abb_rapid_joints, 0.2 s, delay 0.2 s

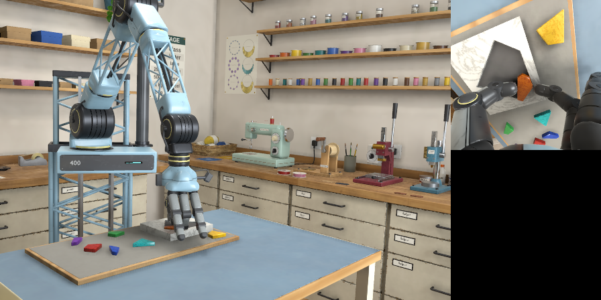R joints -23 36 -1 112 2 32 13, 615 231 898, 0 1 -100, 99 12 0, 30, tips 0 -28 158, 30 123 159, 0 26 160, -30 123 159. Torso joints 519. Camera 1848 -9 1254, -95 29 -11, 28 96 4
MoveAbsJ [-23.0,36.2,-1.1,112.0,2.1,32.0,13.3], vmax, fine, tool0;
g_MoveTo 30.5;
Set_thumb [0.0,-28.2,158.1];
Set_index [30.3,122.6,158.9];
Set_middle [0.0,25.6,160.3];
Set_ring [-30.3,122.6,158.9];
Set_torso [519.0];

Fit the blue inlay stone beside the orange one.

MoveAbsJ [-23.0,35.4,-1.2,112.0,2.1,32.7,13.2], vmax, fine, tool0;
g_MoveTo 30.7;
Set_thumb [0.0,-28.2,158.2];
Set_index [30.3,124.9,156.7];
Set_middle [0.0,25.7,160.2];
Set_ring [-30.3,124.9,156.7];
